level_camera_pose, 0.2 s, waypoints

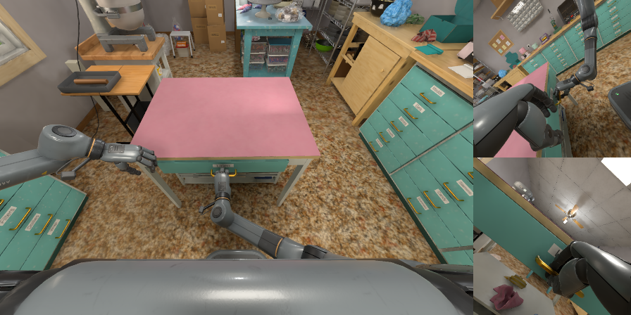R -77 686 382, -1 71 71, -3 -71 71, 0, tips 16 46 120, 24 52 123, 6 52 122, -13 50 119. L -332 491 295, 13 99 3, -95 14 -28, 36, tips 17 -21 124, 26 -73 124, 6 -73 124, -15 -73 121. Base. Head 0 54. Camera 697, 0 81 58, 100 0 0
R481672345499571571497429571000t500500500i500500500m500500500r500500500 L417623324513599503405514472036t500500500i500500500m500500500r500500500 B500500500 E500500

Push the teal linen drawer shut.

R481671347499571571497429571000t505524487i499484492m500496498 E500499
